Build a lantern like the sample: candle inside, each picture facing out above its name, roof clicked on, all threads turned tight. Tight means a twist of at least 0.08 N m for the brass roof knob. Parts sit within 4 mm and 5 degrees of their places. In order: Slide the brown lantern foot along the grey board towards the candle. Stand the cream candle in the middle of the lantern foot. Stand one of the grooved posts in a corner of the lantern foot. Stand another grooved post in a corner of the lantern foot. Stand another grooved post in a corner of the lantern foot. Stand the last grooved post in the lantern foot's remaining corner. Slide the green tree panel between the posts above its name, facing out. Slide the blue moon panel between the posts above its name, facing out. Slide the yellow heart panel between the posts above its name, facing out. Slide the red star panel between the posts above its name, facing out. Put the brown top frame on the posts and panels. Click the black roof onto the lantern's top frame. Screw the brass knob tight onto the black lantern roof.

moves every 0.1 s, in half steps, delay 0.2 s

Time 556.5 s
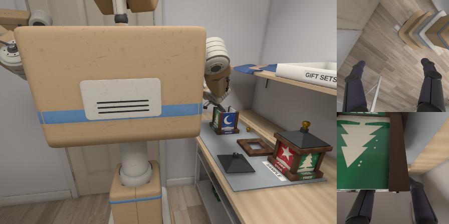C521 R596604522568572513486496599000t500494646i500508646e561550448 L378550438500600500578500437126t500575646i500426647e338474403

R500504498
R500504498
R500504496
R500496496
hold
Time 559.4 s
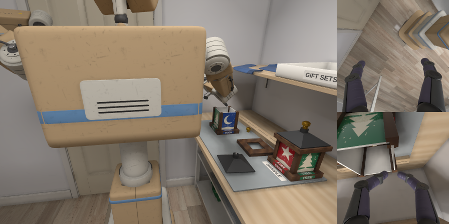C521 R596589521564576514497484599020t500481646i500518646e568549445 L378550438500600500578500437126t500575646i500426647e338474403

R498518464549570545500
R496520464545568541500
R499516472532552531500
R498510480521536522500
R499504490509518511500
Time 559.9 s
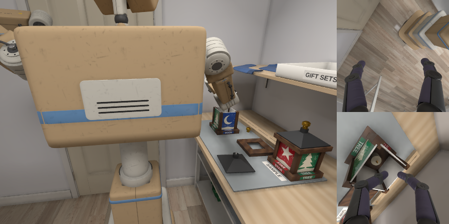C521 R595591513540589522565456562020t500481646i500518646e568557438 L378550438500600500578500437126t500575646i500426647e338474403

hold
hold
hold
hold
R500486498e498490502 L500488496e500492504
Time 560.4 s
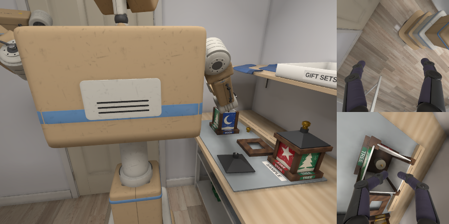C521 R595593510534591524579459546020t500481646i500518646e567559436 L378550438500600500578500437126t500575646i500426647e338474403

R500470498e498476500 L500472498e500474504
R500452498e500462498 L500454498e502458502
R500444496e500456500 L502444498e504452502
R500446496e500454500 L502444496e502452502
R500452496e496456500 L500452498e502456504
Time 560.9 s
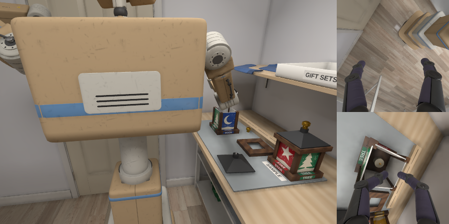C521 R595586510534591524579458546020t500481646i500518646e567555436 L378544438500600500578500437126t500575646i500426647e338470403

R500456498e496458500 L500458498e500458504
R500462498e494460499 L500464498e501460506
R500478498e492474497 L500478496e501472506
Re494490499
hold
